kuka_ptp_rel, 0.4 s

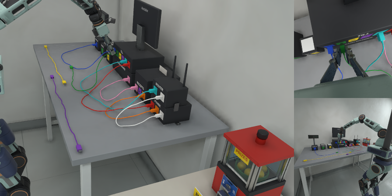R joints -11 53 30 74 -53 44 60, 689 287 992, 44 0 -90, 0 -100 0, 17. Torso joints 418. Base. Camera 156 -1297 1547, 40 79 -46, 91 -41 8

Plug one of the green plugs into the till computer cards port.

PTP_REL {A1 0.02, A2 1.32, A3 -0.13, A4 -2.24, A5 0.06, A6 -0.14, A7 -1.07}
GRIP(0.0)
